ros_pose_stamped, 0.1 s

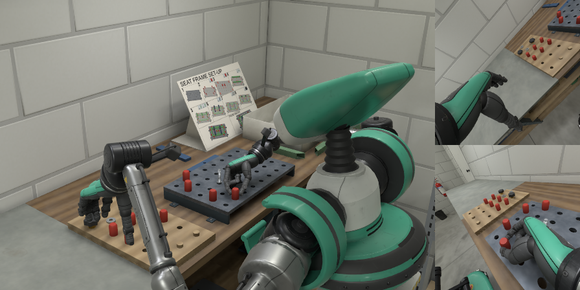R 466 -183 67, -39 65 -65, 86 51 0, 8, tips 16 30 124, 16 63 125, 7 45 63, -10 43 56, -22 42 51. L 359 382 270, 0 0 -100, -97 24 0, 96, tips 15 12 123, 21 -106 124, 4 -106 125, -13 -107 122, -28 -104 102. Base. Camera -306 920 804, 56 -73 -40, -79 -61 1
right_pose: {position: {x: 0.4658, y: -0.1835, z: 0.0671}, orientation: {x: -0.448, y: -0.789, z: -0.207, w: 0.366}}
right_gripper: {position: 0.0084}
right_thumb: {thumb_x: 0.0158, thumb_y: 0.0304, thumb_z: 0.1236}
right_index: {index_x: 0.0158, index_y: 0.0626, index_z: 0.1247}
right_middle: {middle_x: 0.0066, middle_y: 0.0450, middle_z: 0.0631}
right_ring: {ring_x: -0.0099, ring_y: 0.0434, ring_z: 0.0556}
right_little: {little_x: -0.0219, little_y: 0.0421, little_z: 0.0511}
left_pose: {position: {x: 0.3588, y: 0.3823, z: 0.2700}, orientation: {x: 0.616, y: -0.788, z: 0.003, w: 0.000}}
left_gripper: {position: 0.0960}
left_thumb: {thumb_x: 0.0151, thumb_y: 0.0120, thumb_z: 0.1231}
left_index: {index_x: 0.0211, index_y: -0.1057, index_z: 0.1242}
left_middle: {middle_x: 0.0040, middle_y: -0.1062, middle_z: 0.1253}
left_ring: {ring_x: -0.0125, ring_y: -0.1069, ring_z: 0.1215}
left_little: {little_x: -0.0281, little_y: -0.1044, little_z: 0.1022}
base: {forward: 0.0000, left: 0.0000, turn_left: 0.000}

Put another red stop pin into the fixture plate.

right_pose: {position: {x: 0.4659, y: -0.1836, z: 0.0657}, orientation: {x: -0.448, y: -0.789, z: -0.206, w: 0.366}}
right_gripper: {position: 0.0000}
right_thumb: {thumb_x: 0.0168, thumb_y: 0.0404, thumb_z: 0.1205}
right_index: {index_x: 0.0168, index_y: 0.0536, index_z: 0.1217}
right_middle: {middle_x: 0.0065, middle_y: 0.0449, middle_z: 0.0633}
right_ring: {ring_x: -0.0100, ring_y: 0.0436, ring_z: 0.0553}
right_little: {little_x: -0.0215, little_y: 0.0421, little_z: 0.0512}
left_pose: {position: {x: 0.3592, y: 0.3824, z: 0.2700}, orientation: {x: 0.616, y: -0.788, z: 0.003, w: 0.000}}
base: {forward: 0.0000, left: -0.0001, turn_left: 0.000}
